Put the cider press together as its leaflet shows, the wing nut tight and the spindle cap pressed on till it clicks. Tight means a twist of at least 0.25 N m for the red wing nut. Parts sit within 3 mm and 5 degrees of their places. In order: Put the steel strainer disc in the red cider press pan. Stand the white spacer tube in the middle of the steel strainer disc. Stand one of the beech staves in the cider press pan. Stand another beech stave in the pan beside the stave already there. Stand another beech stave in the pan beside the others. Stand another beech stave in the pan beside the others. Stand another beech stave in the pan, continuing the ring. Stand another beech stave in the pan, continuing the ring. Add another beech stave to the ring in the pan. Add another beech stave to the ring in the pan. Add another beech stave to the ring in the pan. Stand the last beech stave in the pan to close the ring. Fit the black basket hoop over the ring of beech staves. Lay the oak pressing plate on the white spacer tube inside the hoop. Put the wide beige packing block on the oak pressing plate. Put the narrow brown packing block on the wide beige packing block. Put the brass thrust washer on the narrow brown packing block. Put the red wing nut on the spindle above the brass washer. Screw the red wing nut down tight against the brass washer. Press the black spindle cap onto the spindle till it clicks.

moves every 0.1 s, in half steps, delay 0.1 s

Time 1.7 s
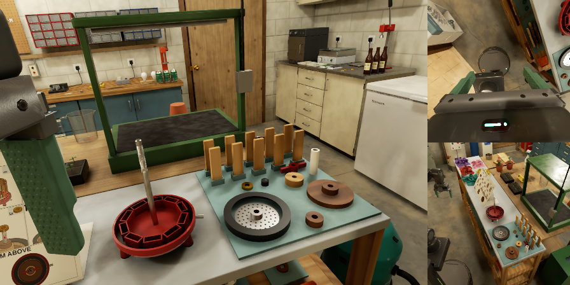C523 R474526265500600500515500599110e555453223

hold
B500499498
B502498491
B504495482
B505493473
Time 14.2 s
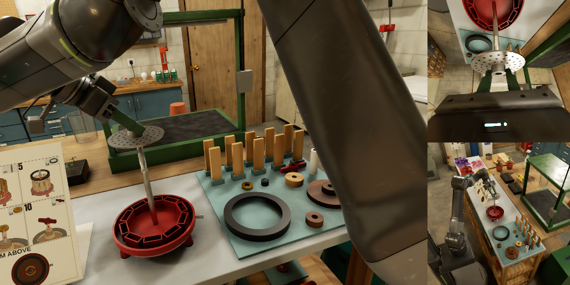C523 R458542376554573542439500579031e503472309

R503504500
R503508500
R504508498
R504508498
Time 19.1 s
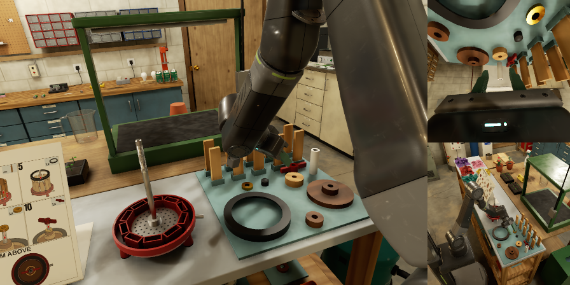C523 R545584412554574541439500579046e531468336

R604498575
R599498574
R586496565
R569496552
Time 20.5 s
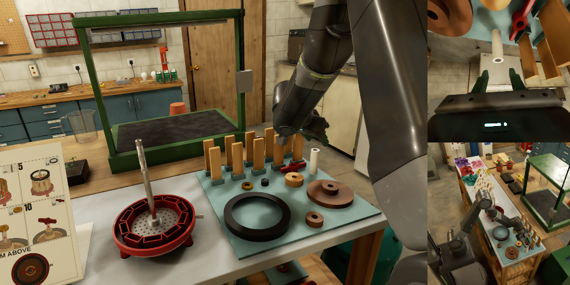C523 R577584436554573541439500579046e550474351

hold
hold
hold
R501516498
R501536498
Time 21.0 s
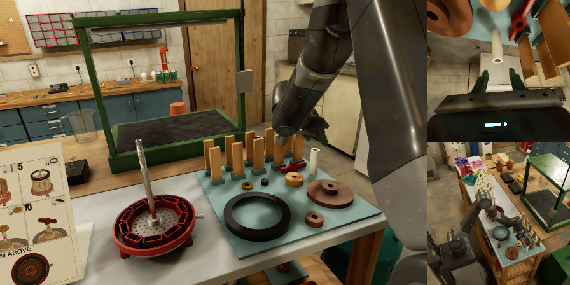C523 R577584436554573542439500579046e550474351

R500546497
R500546497
R501536496
R500526497500500500460
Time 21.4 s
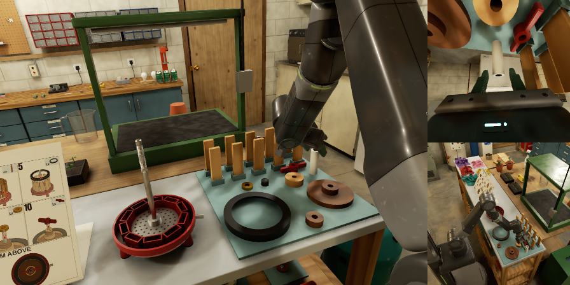C523 R577594436554573541439500579046e550478357

R500512497500500500460
R501502498500500500460
R501498498500500500468
hold
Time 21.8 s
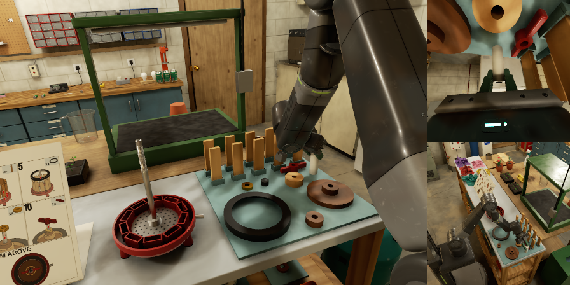C523 R577597436554573541439500579023e550480359

hold
R500492497
R500470497
R498442496
R488418493500498500500
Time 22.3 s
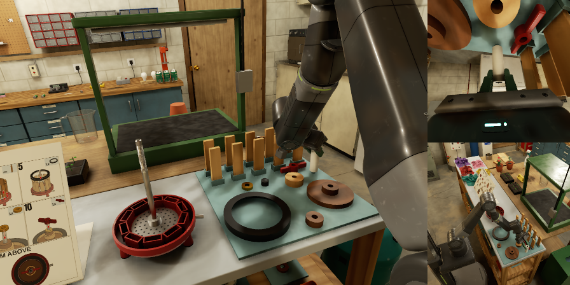C523 R577593436554573541439500579023e550479358

R474410485
R444420471500496500500
R417434458500492500500
R401444448500490500500
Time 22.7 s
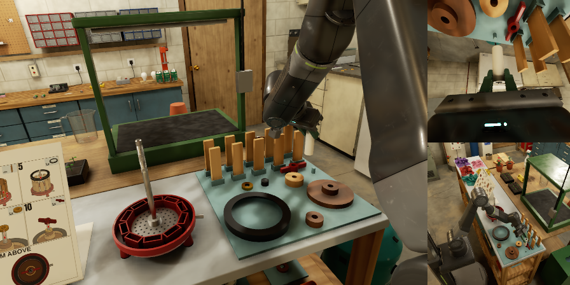C523 R568575432553573543437500578023e547470344

R395446446500490500500
R392448444500490500500
R392448444500490500500
R392446444500490500500
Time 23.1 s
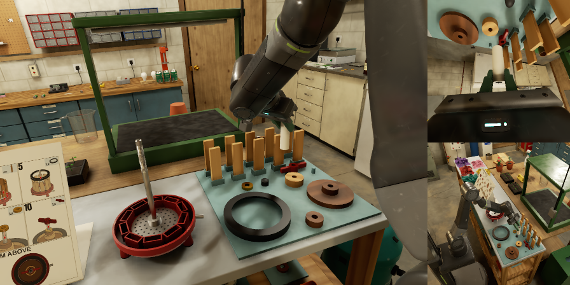C523 R545564420550573547431500572023e541463329

R392446444500490500500
R392448444499490502500
R392448444499492502500
R391446446500492500500
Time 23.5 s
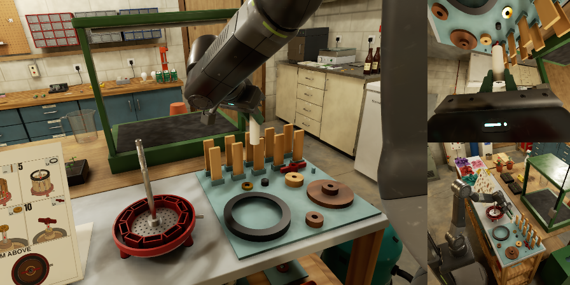C523 R522552408546573551426500567023e537459316

R391448446500490500500
R391448446500490500500
R392448447500490500500
R392448447500490500500
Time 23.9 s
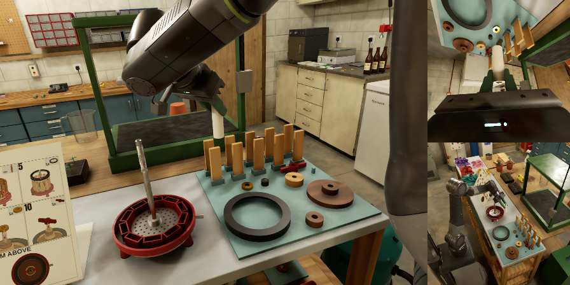C523 R498541396542573554421500561023e533458309

R391448446499490502500
R391450446499490502500
R395456446500492500500
R406472452
